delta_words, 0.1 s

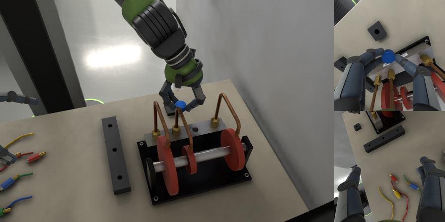R -317 517 385, 68 73 1, -10 11 -99, 126, tips 0 -75 146, 12 74 147, -12 74 147. L 43 574 507, 0 100 0, 93 0 -37, 21, tips 0 19 144, 12 -19 146, -12 -19 146. Base. Camera 658, 1 76 65, 100 -1 0

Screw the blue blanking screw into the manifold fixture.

R right 0 tipaway 0 L right 27 up 13 near 45 cw 7 close 15t500491497i500509497m500507498 B500500500
